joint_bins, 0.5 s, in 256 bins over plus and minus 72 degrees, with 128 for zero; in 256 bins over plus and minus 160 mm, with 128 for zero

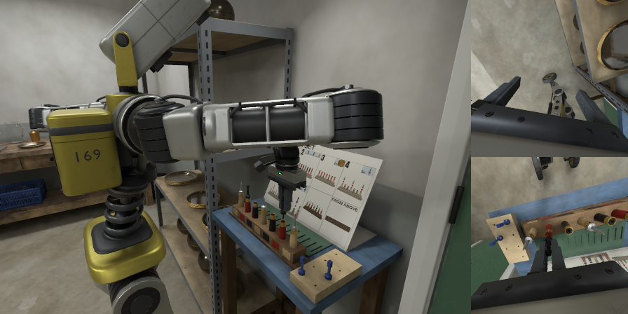R joints 98 47 -111 114 -91 74 -110, 395 -183 147, 0 0 -100, 6 100 0, 9. L joints 94 140 -106 134 -102 83 -133, 120 471 144, 0 0 -100, 78 -63 0, 110. Torso joints 484. Base. Camera -79 -628 482, 54 80 -28, 83 -56 -2

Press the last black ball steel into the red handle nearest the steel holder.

126 127 127 127 126 126 128 0 128 128 128 128 128 128 128 255 128 128 128 128
